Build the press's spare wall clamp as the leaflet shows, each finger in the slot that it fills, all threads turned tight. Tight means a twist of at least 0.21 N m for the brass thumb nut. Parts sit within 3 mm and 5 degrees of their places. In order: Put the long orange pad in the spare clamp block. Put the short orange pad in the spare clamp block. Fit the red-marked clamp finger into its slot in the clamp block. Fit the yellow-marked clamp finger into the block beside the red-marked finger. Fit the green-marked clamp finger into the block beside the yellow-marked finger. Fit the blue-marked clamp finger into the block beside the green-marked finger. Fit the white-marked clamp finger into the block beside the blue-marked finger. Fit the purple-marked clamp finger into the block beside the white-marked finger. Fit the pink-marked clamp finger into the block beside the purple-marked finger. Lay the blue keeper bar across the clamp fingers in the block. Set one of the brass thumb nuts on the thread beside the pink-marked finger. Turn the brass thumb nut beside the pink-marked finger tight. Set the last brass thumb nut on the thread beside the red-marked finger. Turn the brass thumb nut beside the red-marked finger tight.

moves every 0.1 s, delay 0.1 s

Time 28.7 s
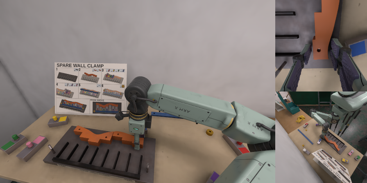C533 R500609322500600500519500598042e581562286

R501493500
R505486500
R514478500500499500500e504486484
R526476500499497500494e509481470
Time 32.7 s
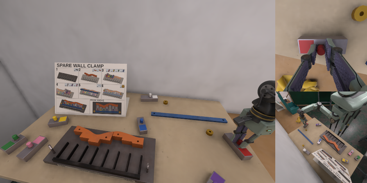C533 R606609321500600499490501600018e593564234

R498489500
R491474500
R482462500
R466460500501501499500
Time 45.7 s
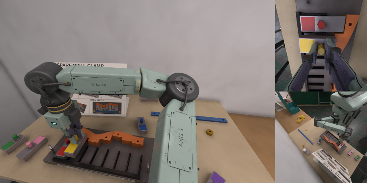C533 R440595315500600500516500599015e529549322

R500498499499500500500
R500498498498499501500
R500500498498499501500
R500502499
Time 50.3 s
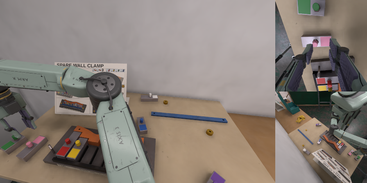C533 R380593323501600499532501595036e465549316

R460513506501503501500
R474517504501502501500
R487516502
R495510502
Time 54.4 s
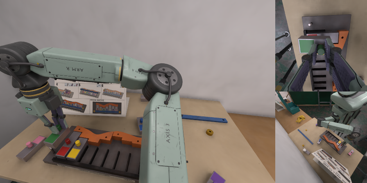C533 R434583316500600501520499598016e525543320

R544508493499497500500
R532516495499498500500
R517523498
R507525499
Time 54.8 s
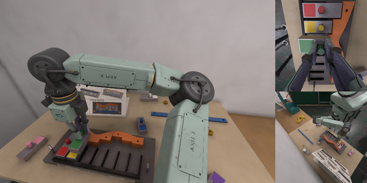C533 R451590314500600501517499599016e539549318

R501517499
R500507500
R500501500
hold
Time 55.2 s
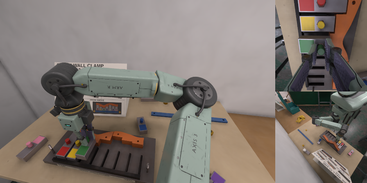C533 R452596313500600500517500599016e540551319

hold
hold
R500498499499499499500
R499498498498499498500
R499500499
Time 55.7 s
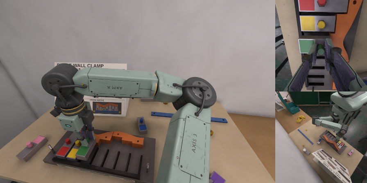C533 R451596313501600499516501599016e539551319

R500502500499500499500
R500503500
R500503500
R500503500
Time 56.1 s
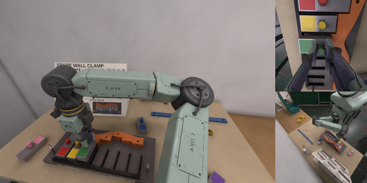C533 R451598313502600498516501599016e539552319

R500503500
R500504500
R500504500
R500503500
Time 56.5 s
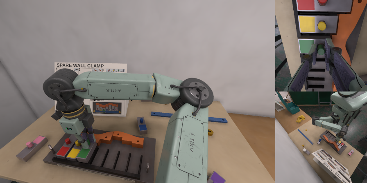C533 R451600313502600498516501599016e539553320

R500503500
R500503500
R500504500
R500503500
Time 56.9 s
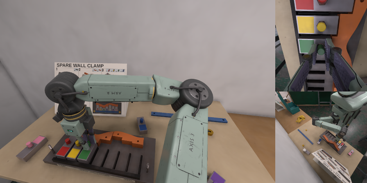C533 R451602313502600498516501599016e539554320

R500503500
R500501499
hold
hold
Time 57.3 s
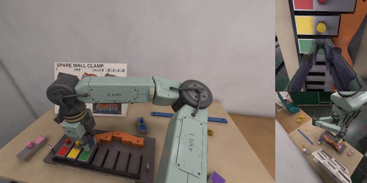C533 R451604313502600498516501599016e539554320

R500501500500500500510
hold
hold
hold
R500498500
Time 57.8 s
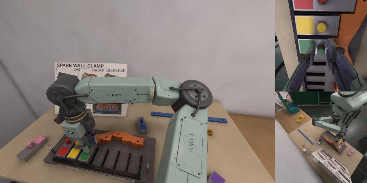C533 R451604313502600498516501599026e539554320

R500493500
R501487500e499497499
R503479501e500495498
R507476505500499500510
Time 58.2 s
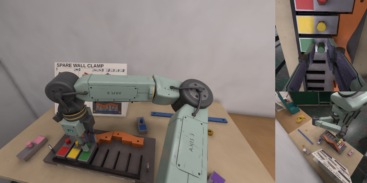C533 R452600313502600498516501599026e539553320

R517483512500497500500
R528493519500494500500
R538498527500492500500e535504482
R545500531500492500500e539503477
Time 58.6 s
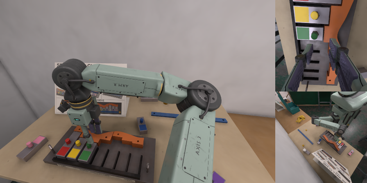C533 R461594320502600499509501600036e549554315

R547500532500491500500e537499473
R548500534501491501500e533501473
R547500533501491500500e528504477
R547500533501491500500e524499476
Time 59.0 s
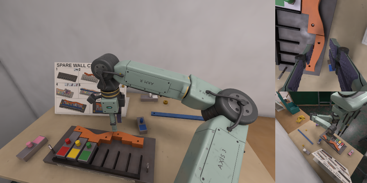C533 R483593336500600499495501600036e564556304

R545501532501491500500e520501480
R542504529501492500500e516504484
R533512523501494500500e512499485
R521517515500496500500e508500490
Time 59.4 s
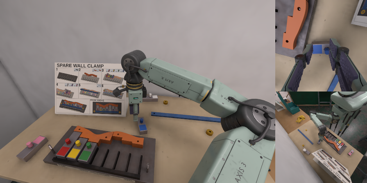C533 R499595348499600500484500599036e572556296

R510514508e504503496
R503510503501499499500
hold
hold
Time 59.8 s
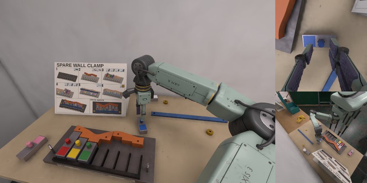C533 R504600351500600500481500598036e573557295

R500500500
hold
R500501500
R500503500
R500508500
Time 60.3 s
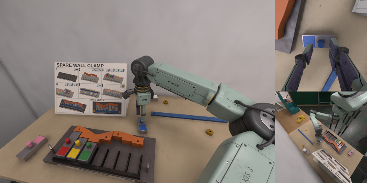C533 R504601351500600500481500598036e573557295

R501516500500501500500
R501519500
R500514500
R500509500
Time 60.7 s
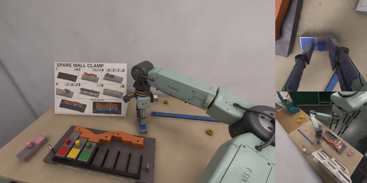C533 R504607351500600500482500598036e574560295

R500505500
R500502500500500500464
hold
hold
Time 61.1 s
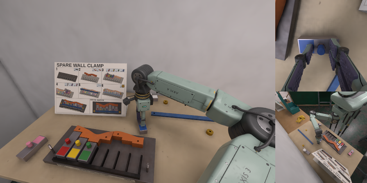C533 R504609351500600500482500598030e574561295

R500500500
hold
hold
hold
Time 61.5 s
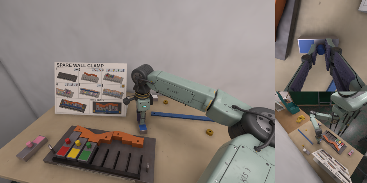C533 R504609351500600500482500598016e574561296

hold
R500499500
R500495500
R499485499
R498469497
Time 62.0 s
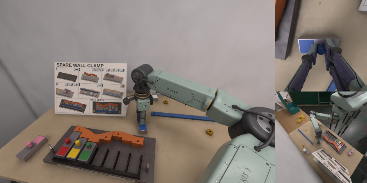C533 R504606350500600500482500598016e574559295

R492460493500502500500
R481466483500504500500
R471478473500507500500
R463490465500509500500
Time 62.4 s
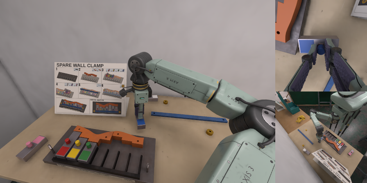C533 R498594345500600500486500599015e570551295

R457496460500510500500
R455498458499511500500e484491514
R455497457499511501500e480496520
R456498458500511501500e476500524
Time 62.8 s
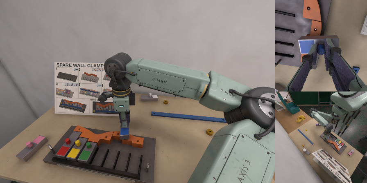C533 R480593328500600500502500600014e563547300

R460498462500510500500e473498523
R467498469499508500500e475502522
R478499480499505501500e481508519
R488503489e490508512
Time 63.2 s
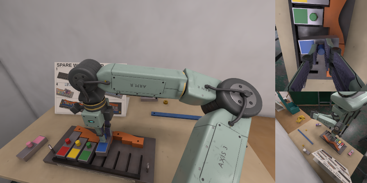C533 R465593313501600500515500599014e553547310

R496504497500501500500e497504505
R499502499e500502502
Re501500500
hold
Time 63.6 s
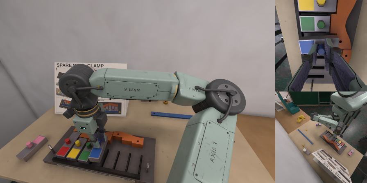C533 R463596311500600500516500599014e552549311

hold
R500497500499502500500
R499497499498505499500
R499498499497506499500
R499500499498504500500
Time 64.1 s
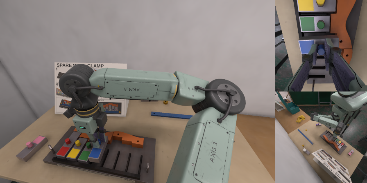C533 R463596311501600498521501598014e551548311

R500502500
R500503500
R500503500
R500503500
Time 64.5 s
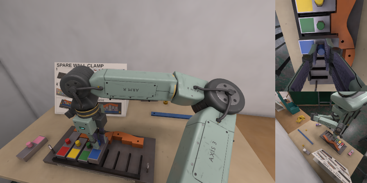C533 R462597311501600497523502597014e552549311

R500503500
R500503500
R501503500
R501503500
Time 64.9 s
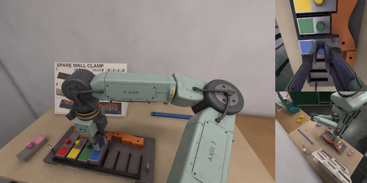C533 R463600311501600497523503597014e552550311

R500503500
R499503500
R500502500
R500502500
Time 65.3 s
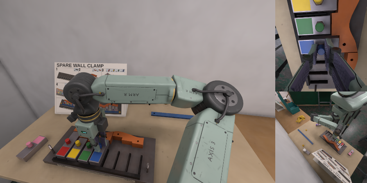C533 R463602311501600497523502597014e552551312

R500502500
hold
hold
R500501500500500500510
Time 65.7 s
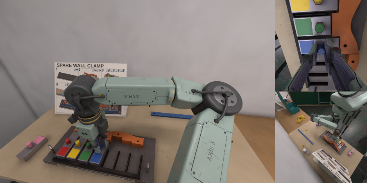C533 R463604311501600497523502597014e552551312

hold
hold
hold
hold
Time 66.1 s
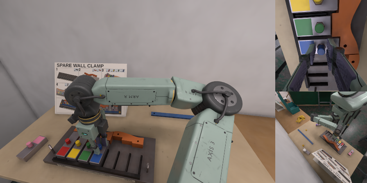C533 R463604312501600497523502597024e552551312

R500495499
R500489500
R502481502500499500500
R504475505500497500511
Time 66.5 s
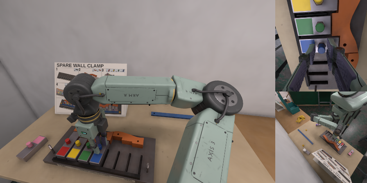C533 R463601312501600497523502597024e552550311

R510479516500491500500
R517489530500484500500
R524498542500478500500e513520500
R529500549500474500500e515511494
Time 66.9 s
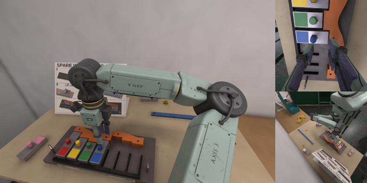C533 R468593321501600498506502600035e556554311

R531501552500471500500e514502490
R532500554501470500500e510501492
R532500554501471501500e507500494
R533500555501471501500e503499497
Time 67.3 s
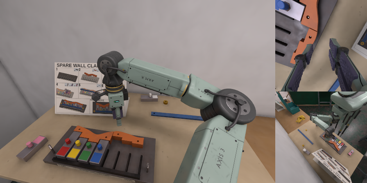C533 R483593346500600497459503591035e560555308

R532500554502471500500e499504503
R532501554502470500500e495499504
R531501553501470500500e492497505
R531500553502471500500e488503511
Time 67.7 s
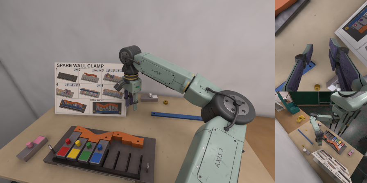C533 R496593369500600498424501565035e558556309

R532500555502470500500e485506514
R532501555502470500500
R531501553502471499500
R531502553502472499500
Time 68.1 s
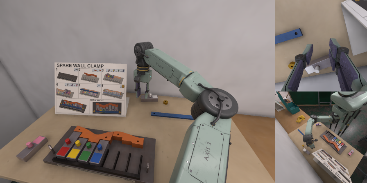C533 R508594390499600498405500532035e550558317

R526508545502476499500
R520515535502481499500
R512516522502488499500
R505513510502495499500
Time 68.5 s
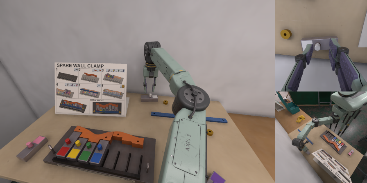C533 R518598407499600499400499500035e538561323

R502508503
hold
hold
R500503501
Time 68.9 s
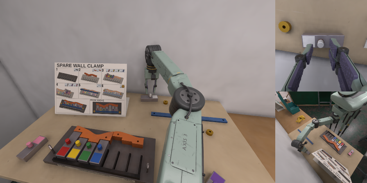C533 R519601408500600500400500497035e539562323

R501506501
R501513500
R500518500
R500517500
